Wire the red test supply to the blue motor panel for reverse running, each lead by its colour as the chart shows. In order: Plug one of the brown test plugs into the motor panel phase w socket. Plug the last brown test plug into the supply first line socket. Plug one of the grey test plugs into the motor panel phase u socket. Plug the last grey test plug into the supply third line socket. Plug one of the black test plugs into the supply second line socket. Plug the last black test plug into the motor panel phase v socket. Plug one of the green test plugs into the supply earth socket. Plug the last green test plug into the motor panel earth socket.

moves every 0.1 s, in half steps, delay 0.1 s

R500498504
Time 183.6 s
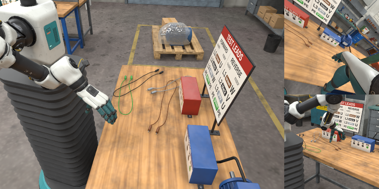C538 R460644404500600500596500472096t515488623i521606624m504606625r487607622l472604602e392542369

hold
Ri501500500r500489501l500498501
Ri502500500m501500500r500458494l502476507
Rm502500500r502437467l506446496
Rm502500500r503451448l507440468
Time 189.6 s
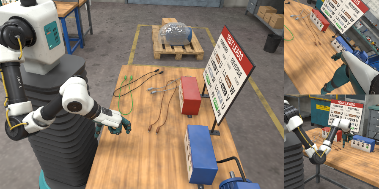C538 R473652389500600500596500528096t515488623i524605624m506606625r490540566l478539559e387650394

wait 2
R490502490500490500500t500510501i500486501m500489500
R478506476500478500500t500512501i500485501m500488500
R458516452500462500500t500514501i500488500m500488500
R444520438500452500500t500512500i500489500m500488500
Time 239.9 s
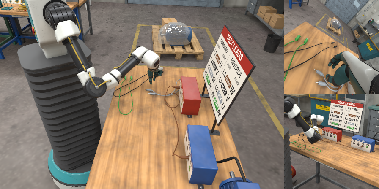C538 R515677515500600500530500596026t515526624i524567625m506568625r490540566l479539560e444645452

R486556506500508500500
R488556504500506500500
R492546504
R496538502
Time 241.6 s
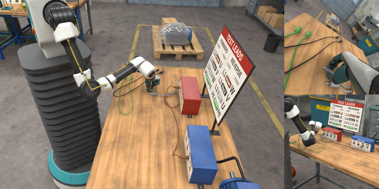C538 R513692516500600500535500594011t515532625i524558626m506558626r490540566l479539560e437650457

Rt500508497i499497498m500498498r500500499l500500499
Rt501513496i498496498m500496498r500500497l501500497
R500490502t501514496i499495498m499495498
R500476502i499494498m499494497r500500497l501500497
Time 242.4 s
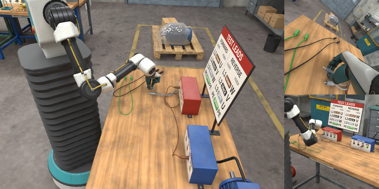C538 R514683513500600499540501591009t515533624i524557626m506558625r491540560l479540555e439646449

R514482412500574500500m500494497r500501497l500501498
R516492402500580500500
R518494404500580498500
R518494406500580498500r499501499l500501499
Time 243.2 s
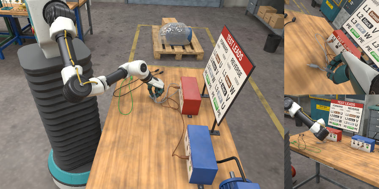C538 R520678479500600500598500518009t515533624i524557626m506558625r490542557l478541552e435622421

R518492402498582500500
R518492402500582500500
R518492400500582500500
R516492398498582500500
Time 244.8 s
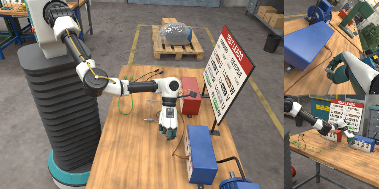C538 R535679409500600501493501400009t515533624i524557626m506558625r490543556l478542551e455625434

hold
hold
R498496502
hold
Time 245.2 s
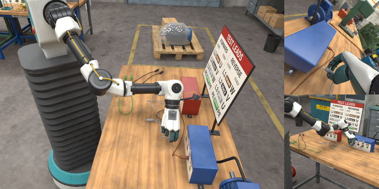C538 R536681409500600500493500400009t515533624i524557626m506558625r490543556l478542551e455626436

hold
hold
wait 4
R512496500
R526496500
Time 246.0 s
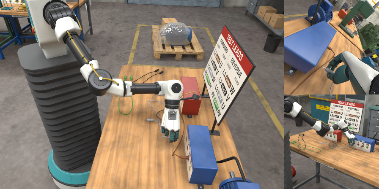C538 R536681409500600500493500400009t515533624i524557626m506558625r490543556l478542551e456626437

R534496500
R530496502
R522498502
R516496500
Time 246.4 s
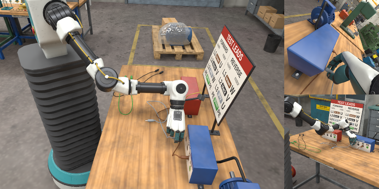C538 R543681409500600500493500400009t515533624i524557626m506558625r490543556l478542551e462627445

R510496500
R508494500t503513496m500495498
hold
hold
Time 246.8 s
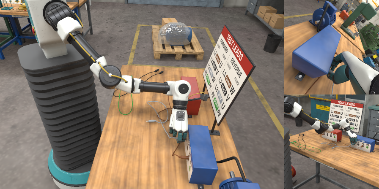C538 R544681409500600500493500400009t515533624i524557626m506558625r490543556l478542551e465627448

hold
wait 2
R504496504
R508496504
R510494504
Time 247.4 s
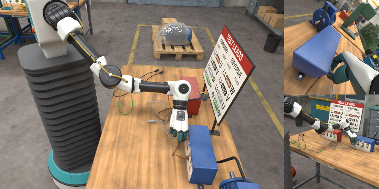C538 R545681409500600500493500400009t515533624i524557626m507558625r490543556l478542551e466626449

R510494504
hold
hold
R504494504
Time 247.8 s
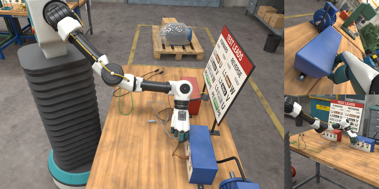C538 R546681409500600500493500400009t515534624i524557626m507558625r490543556l478542551e468626451

hold
hold
hold
R500496502500500500500t502506499i499496499m500497499
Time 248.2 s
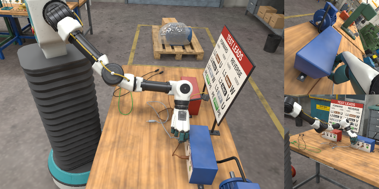C538 R546681409500600500493500400009t515534624i524557626m507558625r490543556l478542551e468626451

R496496500t501500500i500499500m500499500
R490498500t500498500i500502500m500502500
R484500502t500498500i500503500m500503500
R480500504
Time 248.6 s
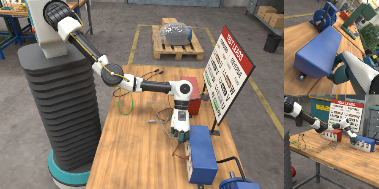C538 R545681409500600500493500400013t515531624i524559626m507559625r490543556l478542551e466626449

R480500506
R484498504t500501500i500502500m500501500r500499502l500499501
Rr500497504l501498505
Rr500499505l500499503
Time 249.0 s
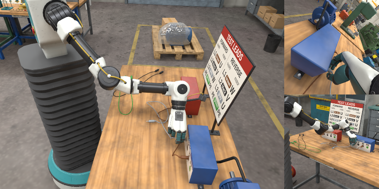C538 R543682409500600500493500400015t515531624i524562626m507561626r490542558l478541553e463628446

Rr500499503l501498505
Rr500500502l500500503
Rt500506500i500493500m500494500r500499505l501499504
hold
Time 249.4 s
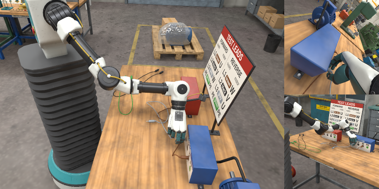C538 R543682409499600500493500400013t515533625i524561626m507560626r490541563l478540558e463627446

Rt500503500i500492499m500494500
Rt500500499i499497498
Rt501510497i498493497m499497498
Rt502518494i498491497m499495497r500500497l500500498
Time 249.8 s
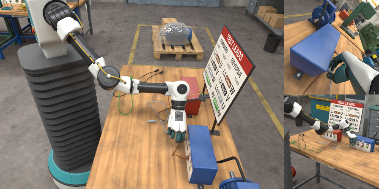C538 R543682409499600500493500400009t515533625i524558626m507555626r490540565l479539559e463627446

Rt502523492i498488496m499493496
Ri497487496m499492496r500500497l501500497
R500496502500502500500r500500497
R506494504500508500500t503520493l501501498
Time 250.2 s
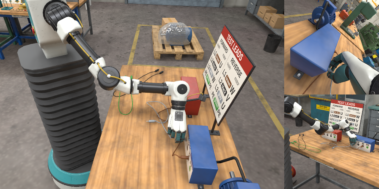C538 R543682409499600500493500400006t514535624i524558627m506555625r490540562l479539556e464627447

R512494506500512500500i498487495r500500497l500500498
R518494508500514498500
R520494508500514498500r500501497l500500498
R522494508500512498500
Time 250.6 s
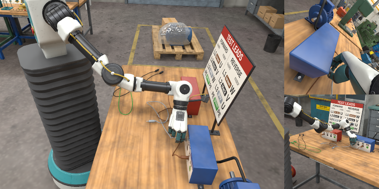C538 R544682409499600500484500401006t511535624i524557626m505556625r490540559l479539554e470625453

R522494508498510498500
R518494508498508498500t507520493r499501499l500501498
R514492508500506498500
hold
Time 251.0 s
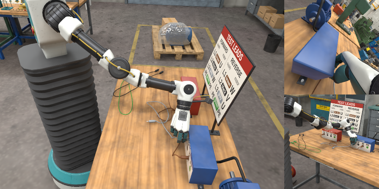C538 R546682409498600500477499403006t509536624i524557626m505557626r490541557l478541552e476621460

R512490508500502496500r500501499l500501499
R512490506
R510490504500496496500
R502492504500488496500
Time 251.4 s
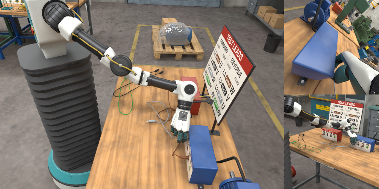C538 R546682409498600500476499403006t509536624i524557626m505557626r490542556l478542551e477620461

R496492504500484496500
R490494504500482498500
R490494504500486498500
hold
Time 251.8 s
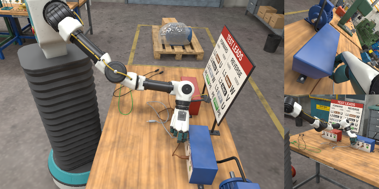C538 R545682409499600500486500401006t512536624i525558626m505556626r490542556l478542551e469626453

R492494506500496500500
hold
hold
R494494502r500501500
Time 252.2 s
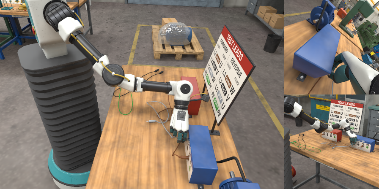C538 R545682409500600499487499401006t513536624i525558627m505556626r490542556l478542551e468626451

R492492502t503512496i497492497m500495497r500500502l500499501
R488482502t502500499i499503499m501504499r500498506l501498505
R482468502502498500500t502492500i500508498m501510499l501497506
R474446500506490502500t501490501i500508499m501510500r500499507l501499506
R468438500514476506500t500491501i499506500
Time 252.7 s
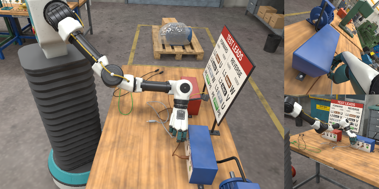C538 R544678410500600500488500401017t515532624i524564625m506563625r490541562l479539556e464626445

R468456502524454514500t500496500i499502500r500500502l500500503
R474480508534432520500t500499500r500500501
R478498518540420524500l500500501
R482500530540416524500
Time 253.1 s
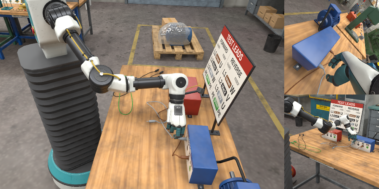C538 R538672411488598514519516403027t515526624i523567625m507568625r490540565l479539560e456614427

R486498542538416522500
R488496550536414518500
R488496556534414516500
R488496556532412514500
